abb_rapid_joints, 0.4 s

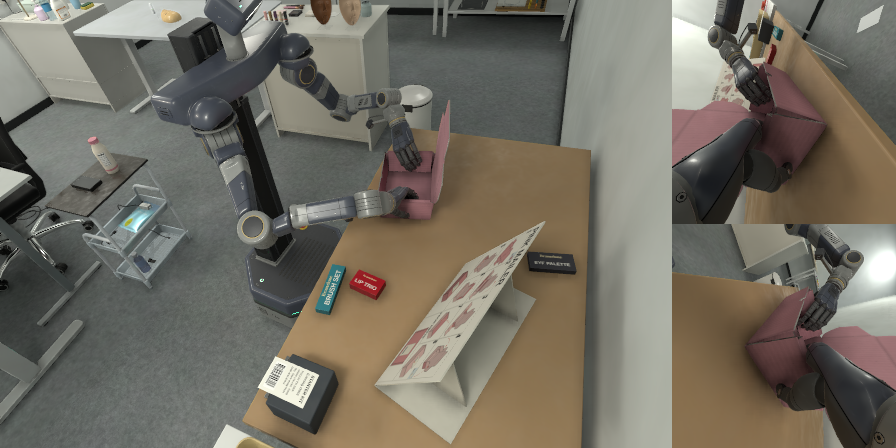R joints 34 64 -75 70 102 -61 -100, 582 -49 807, 46 27 -84, -37 92 10, 13, tips 15 45 122, 21 73 125, 4 72 124, -12 70 121, -28 86 110. L joints 68 38 -72 106 61 -66 -67, 509 186 811, 53 5 -84, -25 96 -10, 23, tips 14 -41 122, 21 -79 125, 4 -77 125, -13 -75 121, -28 -79 109. Torso joints 468. Base. Camera 906 -851 1694, -41 55 -72, 87 48 -13
T_ROB_R: MoveAbsJ [34.1,63.7,-74.8,69.6,102.3,-60.9,-100.4], vmax, fine, tool0;
T_ROB_R: g_MoveTo 12.7;
T_ROB_R: Set_thumb [14.9,45.1,122.5];
T_ROB_R: Set_index [21.4,73.5,124.5];
T_ROB_R: Set_middle [3.9,72.2,124.1];
T_ROB_R: Set_ring [-12.5,70.4,121.1];
T_ROB_R: Set_little [-28.1,85.7,109.8];
T_ROB_L: MoveAbsJ [68.1,37.9,-71.8,106.4,61.3,-66.1,-66.9], vmax, fine, tool0;
T_ROB_L: g_MoveTo 22.7;
T_ROB_L: Set_thumb [14.2,-40.7,121.8];
T_ROB_L: Set_index [20.8,-79.4,125.1];
T_ROB_L: Set_middle [4.3,-77.3,124.6];
T_ROB_L: Set_ring [-12.7,-75.4,121.3];
T_ROB_L: Set_little [-27.7,-79.1,109.4];
Set_torso [467.6];
Set_base [0.0,0.0,0.0];

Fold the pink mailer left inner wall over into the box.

T_ROB_R: MoveAbsJ [34.2,63.7,-74.5,69.5,102.7,-61.5,-100.8], vmax, fine, tool0;
T_ROB_R: g_MoveTo 0.0;
T_ROB_R: Set_thumb [18.9,65.2,112.6];
T_ROB_R: Set_index [20.8,59.2,120.9];
T_ROB_R: Set_middle [4.0,65.6,121.8];
T_ROB_R: Set_ring [-12.4,67.5,120.4];
T_ROB_R: Set_little [-27.9,85.7,109.8];
T_ROB_L: MoveAbsJ [68.8,38.0,-71.7,106.7,62.2,-66.5,-67.5], vmax, fine, tool0;
T_ROB_L: g_MoveTo 4.7;
T_ROB_L: Set_thumb [20.2,-63.2,111.7];
T_ROB_L: Set_index [20.8,-61.5,122.1];
T_ROB_L: Set_middle [4.3,-71.4,122.6];
T_ROB_L: Set_ring [-12.7,-72.6,120.4];
T_ROB_L: Set_little [-27.7,-77.9,109.4];
